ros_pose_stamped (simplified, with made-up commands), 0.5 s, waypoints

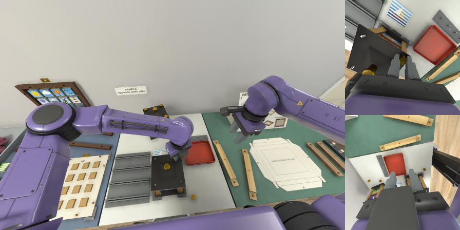R 350 -290 302, 1 0 -100, -100 1 -1, 38. L 345 -58 182, 0 0 -100, 39 -92 0, 19. Base. Camera 129 -9 701, 67 -8 -74, -11 -99 0
right_pose: {position: {x: 0.3501, y: -0.2900, z: 0.3022}, orientation: {x: -0.703, y: 0.712, z: -0.001, w: 0.004}}
right_gripper: {position: 0.0376}
left_pose: {position: {x: 0.3445, y: -0.0582, z: 0.1820}, orientation: {x: -0.980, y: -0.200, z: -0.002, w: 0.001}}
left_gripper: {position: 0.0190}
base: {forward: 0.0000, left: 0.0000, turn_left: 0.000}

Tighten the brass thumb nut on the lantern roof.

right_pose: {position: {x: 0.3500, y: -0.2900, z: 0.3020}, orientation: {x: -0.703, y: 0.711, z: 0.000, w: 0.006}}
left_pose: {position: {x: 0.3443, y: -0.0581, z: 0.1826}, orientation: {x: -0.925, y: 0.381, z: -0.001, w: 0.002}}
left_gripper: {position: 0.0151}
base: {forward: -0.0003, left: 0.0000, turn_left: 0.000}
